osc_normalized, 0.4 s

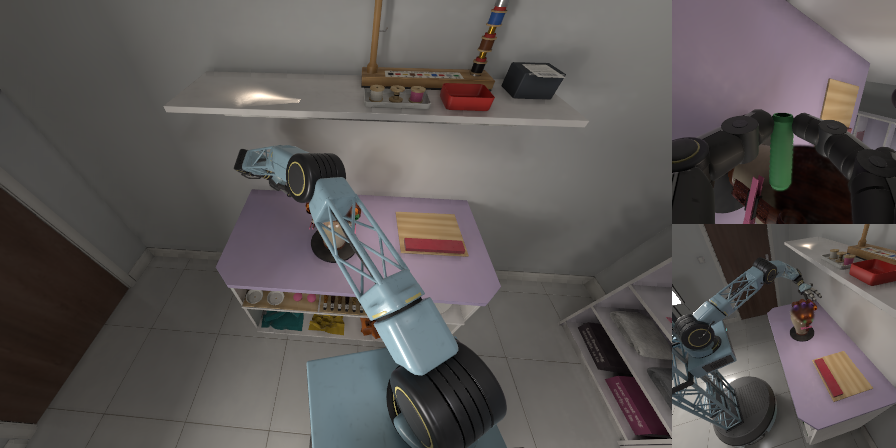R 909 192 197, 13 -75 -65, -2 -66 75, 13, tips 0 -20 175, 30 95 176, 0 16 177, -30 95 176. Base. Camera 17 191 937, 66 -10 -74, -15 -99 0

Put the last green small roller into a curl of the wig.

[-0.220, -0.155, 0.026, -0.409, -0.023, -0.196, 0.99, 0.000, 0.000, 0.000, 0.000, 0.000, 0.000, 0.000, 0.000, 0.000, 0.000, 0.000, 0.000, 0.000, 0.000, 0.000]
